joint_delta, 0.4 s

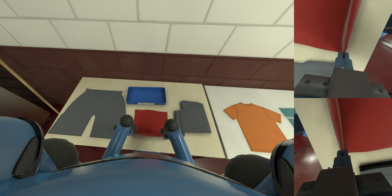R joints -25 -18 127 0 -109 -65, 291 -118 883, -1 0 -100, 100 0 -1, 4. L joints -20 -19 127 0 -109 -70, 296 136 883, -1 0 -100, -100 0 1, 4. Torso joints 733. Base. Camera 101 5 1647, 56 4 -83, 8 -100 0

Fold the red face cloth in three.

R535559458507464468496 L525559458503463476496 B500500500
